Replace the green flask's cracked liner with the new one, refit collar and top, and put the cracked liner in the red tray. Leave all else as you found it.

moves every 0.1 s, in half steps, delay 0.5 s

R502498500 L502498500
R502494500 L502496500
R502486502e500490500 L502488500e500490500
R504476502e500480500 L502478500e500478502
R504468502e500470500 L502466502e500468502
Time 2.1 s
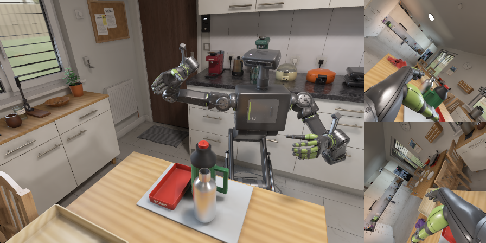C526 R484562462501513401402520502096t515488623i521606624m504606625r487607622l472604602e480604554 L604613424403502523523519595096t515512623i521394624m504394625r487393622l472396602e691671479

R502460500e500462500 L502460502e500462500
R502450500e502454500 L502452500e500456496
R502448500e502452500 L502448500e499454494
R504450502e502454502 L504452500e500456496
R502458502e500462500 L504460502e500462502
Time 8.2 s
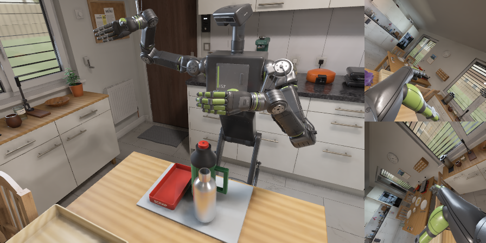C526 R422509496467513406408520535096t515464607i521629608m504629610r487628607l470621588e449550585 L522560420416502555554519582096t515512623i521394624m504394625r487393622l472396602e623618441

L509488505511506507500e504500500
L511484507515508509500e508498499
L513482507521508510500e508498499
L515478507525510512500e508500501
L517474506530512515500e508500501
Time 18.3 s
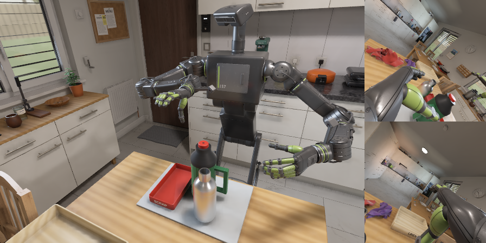C526 R491585428468571437466430437096t515464606i521630607m504630608r487631604l469624584e450582515 L570605393412514546546500589096t515512623i521394624m504394625r487393622l472396602e666608456

hold
hold
R499498506
R499496506
R499496506
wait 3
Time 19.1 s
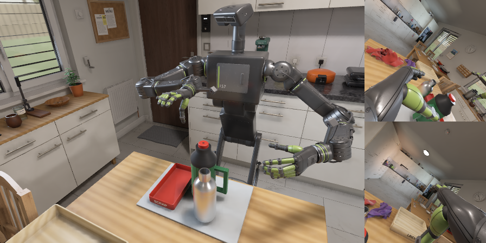C526 R491585428468571437468429437096t515464606i521630607m504630608r487631604l469624584e450582514 L570605393412514546546500589096t515512623i521394624m504394625r487393622l472396602e666608456

R508502497505510491500t500504505i500495504m500495504r500495504l502496504 L491522507t500489501i500511501m500512500r500512500l500509504
R520506494510522483500 L481550514
R525508492514526481500i500495504m500495504r500496504 L475576516t500487501i500513501m500512500r500512500l500507504
R525510492514526481500i500501500m500501500r500498502 L471588517t500494500i500503500m500501500r500506500l500504502e469544517
R523508492514526481500t500504501i500498501m500499500e547494441 L466594521t500490501i500505501m500503500r500506500l501505503e463544518
R526508494514524483500t500501500i500499501m500499501r500499501e535448446 L462590524t500496500i500503500m500505500l501506502e460546520
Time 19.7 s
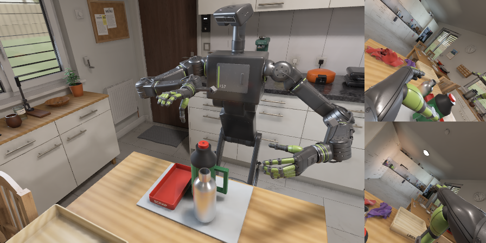C526 R491585428468571438467430437096t515464606i521630607m504630608r487631604l469624584e452582512 L570606393412514546546500589096t515512623i521395624m504394625r487393622l472396602e665609456

R526508494512524483500t500503501i500497502m500498501e522384456 L456580526t500497500m500505500r500504500e458542518
R522508494512526481500t500507505i500495503m500497502e525376464 L450566529m500505500e473522509
R518506494514528481500t500499500i500501500m500500501e533406469 L452546529i500499500m500501500e465528511
R522508494514526481500t500500501i500499500m500499500e539438470 L462528522t500486500i500506500m500504500e467528515
R522508494514526481500t500496498i500503499m500501500e540456474 L479512514t499500500i500502500m500501500e483512508
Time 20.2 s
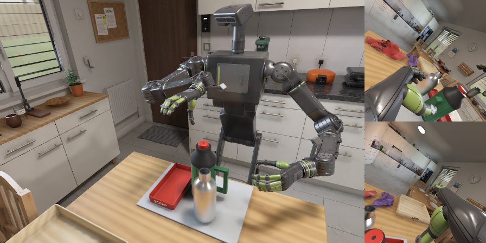C526 R498588426469584456440447440096t515469611i521625611m504626612r487625609l472618591e463579496 L562629398412514546546500589072t515495625i521409626m504406625r488409622l472407608e656621461

R522508494514526481500e540468476 L492500505t500493500i500503500m500503500e496502500
R522508494514526481500e538478478 Lt500507500i500498500m500499500e500500498
R522510494512526481500e538484478 L500498502
R522510494512524481500e536488480
R522514494514524481500e535492483
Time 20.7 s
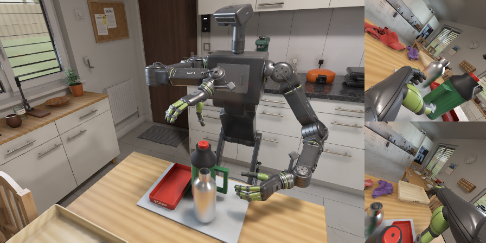C526 R505591424476594474419466453096t515471613i521622613m504624613r487625610l472618591e472555487 L551643404412514546546500589060t515488625i521413626m504413625r488412622l474414610e648628464

R520522494512524481500e535496483
R518528494510524483500e531500485
R512536497509516489500e523500490
R506536499503506494500e512498495
R500522502500502498500e506498497
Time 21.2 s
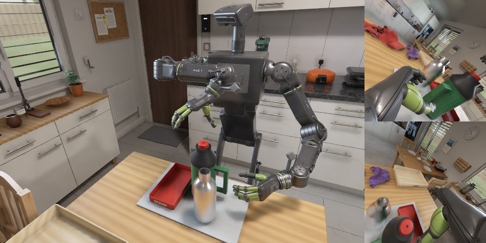C526 R511595422489599491405487472096t515470612i521624613m504624614r487625610l472618591e482551481 L551643404412514546546500589066t515493625i521413626m504413625r488412622l474414610e648628464

hold
hold
hold
hold
hold
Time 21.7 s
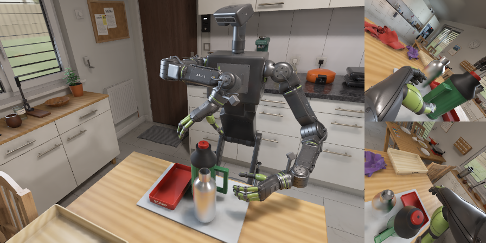C526 R516604420500600500401500486096t515470612i521624613m504624614r487625610l472618591e487550479 L551643404412514546546500589066t515493625i521413626m504413625r488412622l474414610e648628464

L498496502
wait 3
R500522504e506498497 L487492509500498500500
R502548504500500498500t500504503i500492505m500495504r500495504l500496504e504506498 L475488514500496500500t500496500i500504500m500506500r500506500l499501499
R502560504t500505503e505522493 L471490517t500490500i500510500m500511500r500511500l499507499
R500560502i500493505m500495504r500495504 L475494514
R500556502m500495503r500495503 L477496514i500503500m500505500r500505500
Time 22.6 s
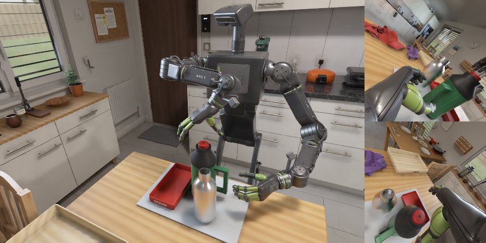C526 R515604421500600500401500486096t515470612i521624613m504624614r487625610l472618591e487550479 L551643404412514546546500589066t515493625i521413626m504413625r488412622l474414610e648628464

R500552504t500502501 L479498514498500500500i500503500m500502500r500502500
R498546504t500502501 L479498512t500499499i500504499m500502499
R498536502t500502501i500499500 L481498512t500493499i500508499m500503500
R498520502t500503501i500495502m500499500r500493505l500493505 L489498509t500499500i500501500m500501500
R498508502t499502501i500500499m500501500r500500501l500499500 Lm500499500
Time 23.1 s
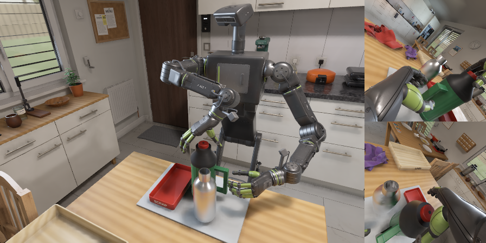C526 R516620421501600500401501486096t515475615i521617618m504619618r488619614l472614595e488556478 L544642407411514544545499590047t515484625i521421626m504423625r488422622l473421609e647629464

Rt501501501i500501499m500501500r500501499l500501499
Rt500498500i500498502m500496503r500494503l500495504 Lt500495500i500506500m500505500r500505500l500505500
Ri500498502m500495503r500494503l500494505 Li500506500m500505501
Ri500496502m500494503r500495503l500495504 Li500506500r500505500l500506500
R496502504i500495503m500495503r500495502l501494504 L498498502t500495500i500506500m500505500r500505500l500505500
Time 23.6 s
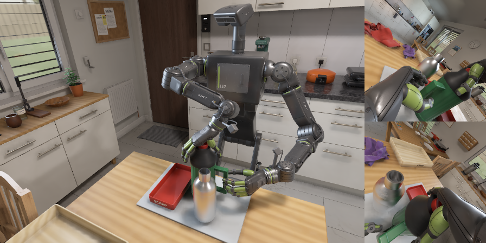C526 R517628421500600500401500486096t515478617i521613619m504616619r488613618l472610598e489561477 L541642409411514544544500590041t515481625i521425626m504425625r488423622l473421609e645630465

Rm500495503 Lt500495500i500501500m500506500r500505500l500505500
Rm500495503r500496501 Lt500495500m500506500r500505500l500505500
Ri500494503m500495501r500494500l500498501 Lt500495499m500501499r500505500l500505500
Rm500494500l500497501 Lt500495500m500500499r500505500l500505500
Ri500495502r500494500l499500500 Lt500496500r500501500l500505500
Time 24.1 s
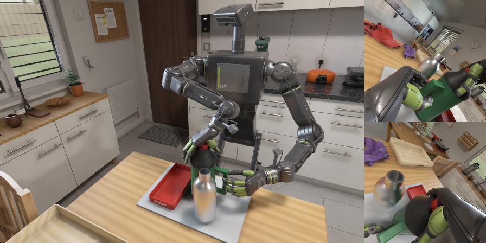C526 R516628421500600500401500486096t515476617i521611621m504611623r488609620l472606601e489561477 L540642409411514544544500590031t515476625i521430626m504429626r488429622l473427609e645630465

Ri500501500m500495500r500494500l500502499 Lt500497500l500505500
Rm500494501r500494500 Lt500496500l500505500
Rm500499500r500494500 Lt500495500l500505500
Rt501508503i500494502m500498500r500502500l500496502 Lt499500500i500502500l500503500
Lt501489496i500508498m500504499r500503499l500496500
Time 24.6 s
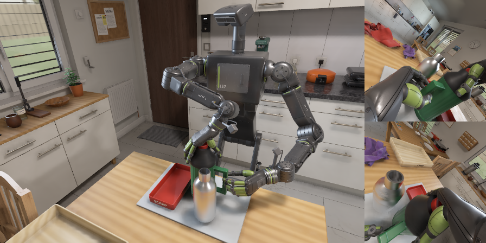C526 R516628421500600499401500486096t514476617i521607624m504602625r488601621l472600604e489561477 L540642409411514544544500590023t515469625i521430626m504432625r487434622l472435609e645630464

Rt501506502 Lt502477490i500515496m500507498r500505498
R500502504502500498500t500501501i500494502m500497501 Lt504468485i499518494m500510497r500506498
Lt504470486
R500502502 Li499518494m500510496
hold
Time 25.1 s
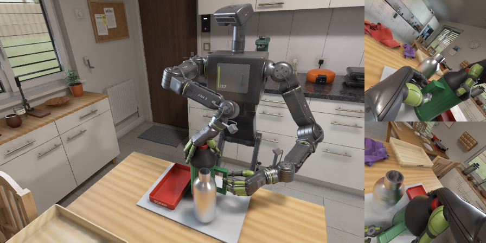C526 R516628421500600499401500486096t514482619i521606624m504601625r488597621l472600605e489561477 L541642409411514544544500590019t515466624i521432626m504432625r487433622l472440609e645630465

Ll500501500
hold
R500502502502498498500t502500500m500498500
R498502502502488498500
R498502500502478498500
R500502500502470498500e481488510
R500502502502464498500
R500500502500454498500t498501500
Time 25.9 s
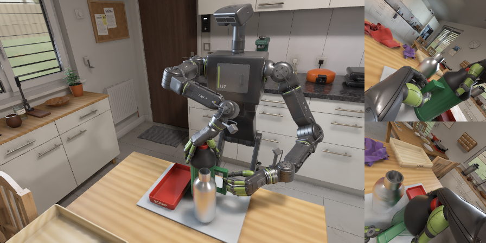C526 R516628421499600500401499485096t514482620i521605624m504600626r488598621l472599605e489561477 L540642409411514544544501590016t515464624i521433625m504433625r487434622l472437609e645630465

R500500504500446496500
R501500506502434496500e450488529
R503502508502422498500t496502500
R503502508500408498500e434490546
R503502508500396496500e427492557
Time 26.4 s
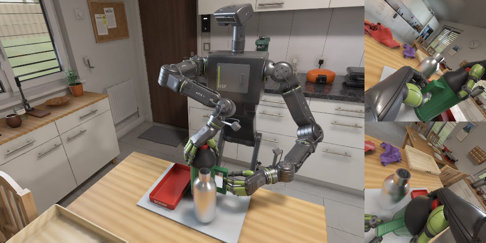C526 R516628420499600500410499457096t517481619i520604625m504599626r488598621l472599605e484558480 L540642409411514544545501590016t515465624i521434625m504433625r487434621l472437609e645630465

R503502510502390496500e433494559
R503502512502394498500e452484549
R505502512502410498500i503495502r500499500e473484531
R503502510502428498500t501500500i503494502e486492517
R505502510502438498500
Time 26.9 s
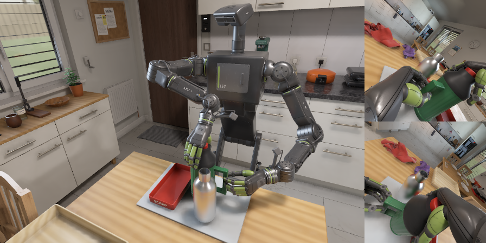C526 R516628420499600500464500407096t514481619i520605624m504599626r488598621l472599605e468554490 L540642409411514544544501590016t515465624i521434625m504434625r487434621l472437609e645630465

R503502508500440500500
R501502506500440500500r500501500e486548505
R499502508502440500500e486580503
R499502510502440500500e494590501
R497502510500430500500t501503502i500496502m500499500e511592489
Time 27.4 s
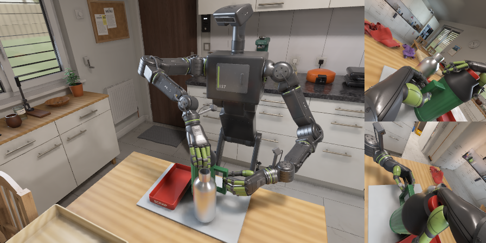C526 R516628421500600500540500408096t514481619i521605624m504599626r488597621l472599605e461551498 L540642409411514544545501589016t515465624i521434625m504433625r487434621l472437609e645630465

R497502510502416500500t501504502r500499500e532580473
R497502510502404500500e552550455
R495506511502396502500t500501500i502494502
R493506511500398502500r500500501 Lt502469486i499516495r501503500
R491506511500434502500m501499500r500501500
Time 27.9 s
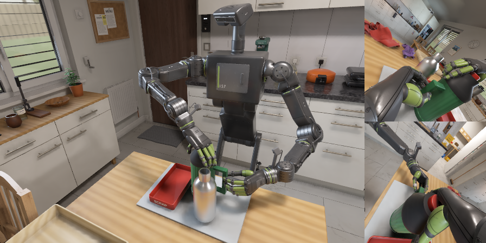C526 R516627421500600500583500444096t514482619i520607624m503599626r488598621l472599605e459570498 L540642409412514545545501589016t515465624i521434625m504433625r487434621l472437609e645630465

R498498500500516500500 L498496504500500500500
Rr500499500
Ri501497501r500499500
Rt501501500i499498501
Ri498498501
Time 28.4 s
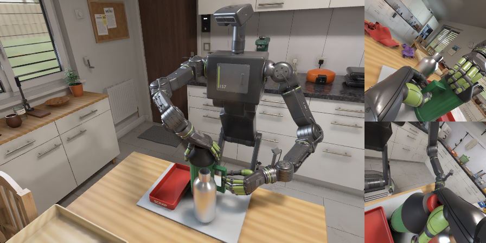C526 R517627421501600500598499520096t515485620i517607623m503600626r488598622l472599605e476576485 L540642410412514545545501589016t516465624i521434625m504434625r488437621l472437609e645630465

R502498502500500500500r500501500
R500496504t500502501i500495502m500498500r500499500l500498501
hold
hold
Rt500503501i500496501m500497500r500499500l500499501
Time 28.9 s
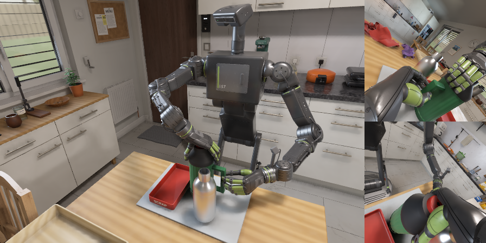C526 R517627421501600501600499505096t515485620i521605624m504599626r488597622l472599605e472577487 L539642410412515544545501589016t516465624i521434625m503433625r488437621l472437609e645630465

Rt500504501i499495501r500499500 Lt501471486
Rt500502501i500498501m500499500 Lt500486495i500508498m501505499r500501500
Rt500499500i500501500m500501500r500501500l500501500 Lt500501500i500499500m500499500r500499500
Rt500496498i500503499m500503500r500503500l500504498 Lt500502500i500498500m500498500r500497500l500497500
Rt500494497i500504498m500505500r500506500l500506497 Lt500504500i500496500m500496500r500495500l500495500
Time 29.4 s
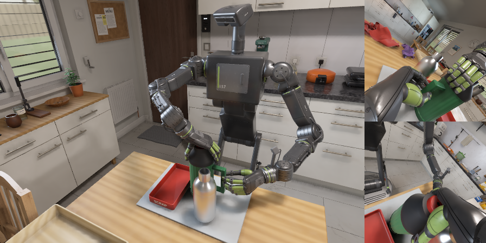C526 R517627421502600501600498505096t515486621i522603625m504598625r488596621l472597606e472577488 L539642410412514544545501589016t516465624i521434625m503433625r488437621l472437609e645630465

Rt500490495i500511493m500515496r500515497l500510495 Lt500512500i500493500m500492500r500493500l500490500
Rt502491496i499508495m500515495r500516495l500515490 Li500493500r500494501
Rt499495497i499510493r500513495 Lt499508500i500498500m500498500
Rt499501501i500504498 Li500503500m500503500
R499496506498508502500t499504502i500501500 L496500500500504500500
